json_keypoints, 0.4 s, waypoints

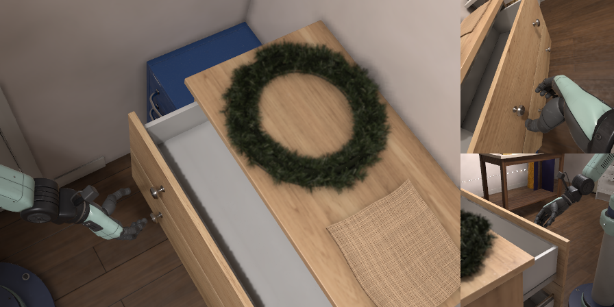R 468 295 874, 40 75 -52, 64 -64 -43, 65, tips 15 7 124, 21 87 125, 4 87 125, -12 87 122, -28 90 109. Camera 622 -96 2036, 3 46 -89, 97 22 14
{"arm": {"points": [419.3, 204.5, 936.7, 440.3, 322.0, 892.3, 494.7, 267.8, 856.0], "thumb": [14.9, 6.9, 124.1], "index": [21.0, 86.9, 125.4], "middle": [4.1, 86.8, 125.3], "ring": [-12.2, 87.4, 121.6], "little": [-27.8, 89.5, 109.1]}}

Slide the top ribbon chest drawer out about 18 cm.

{"done": true}
